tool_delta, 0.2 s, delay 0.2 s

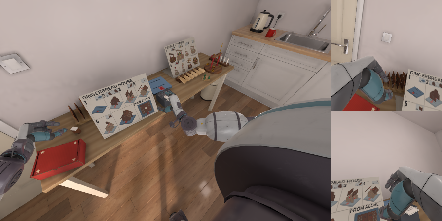R -32 544 549, -71 46 54, 14 -66 74, 60, tips 22 15 153, 30 98 155, 6 94 155. L -497 479 310, 29 64 71, 84 19 -51, 14, tips 21 -34 153, 23 -82 155, 9 -55 93. Base. Camera 1508, 0 76 66, 100 0 0

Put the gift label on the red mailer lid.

R419539486512480454474t500515500i500488500m500488500 L499500500500500500499t500500500i500501499m500500500 B500500500
